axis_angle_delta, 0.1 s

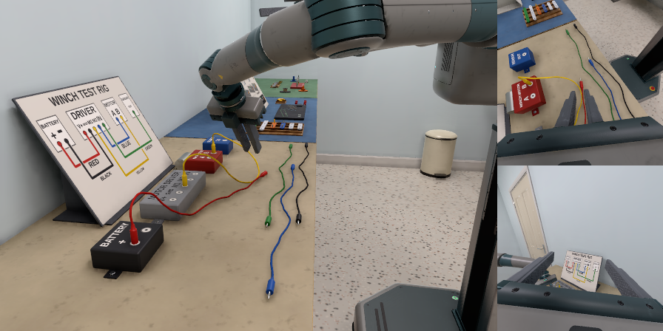R 591 -117 1267, 74 66 -7, 63 -73 -25, 128. L 605 160 904, -15 -58 -80, -97 26 0, 20. Camera 410 1128 1187, 20 -93 -32, -98 -21 0

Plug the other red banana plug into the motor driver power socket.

right rotation: -0.29 -0.95 -0.12 0.1
left position: -0.5 -1.5 -0.1; rotation: 0.35 -0.11 0.93 0.8
